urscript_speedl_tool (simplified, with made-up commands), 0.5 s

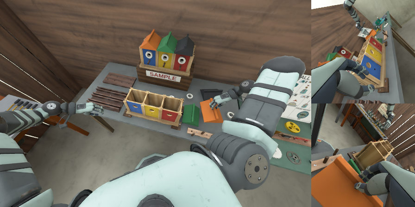R 390 592 335, 0 99 -11, -100 0 1, 7, tips 13 34 105, 19 54 106, 3 54 106, -8 32 49. L -338 558 278, 32 94 12, -89 34 -31, 23, tips 12 -22 105, 20 -57 106, 6 -58 106, -9 -34 55. Base. Camera 1519, 0 85 53, 100 0 0

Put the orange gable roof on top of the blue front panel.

right: speedl(in_tool([-0.027, 0.170, -0.150, -0.01, 0.05, 0.02]), a=5)
right: rq_move(255)
right: set_thumb([0.000, 0.000, 0.000])
right: set_index([0.000, 0.000, 0.000])
right: set_middle([0.000, 0.000, 0.000])
right: set_ring([0.000, 0.000, 0.000])
left: speedl(in_tool([0.000, 0.000, 0.000, 0.00, 0.00, 0.00]), a=5)
left: rq_move(179)
left: set_thumb([0.000, 0.000, 0.000])
left: set_index([0.000, 0.000, 0.000])
left: set_middle([0.000, 0.000, 0.000])
left: set_ring([0.000, 0.000, 0.000])
set_base([0.000, 0.000, 0.000])
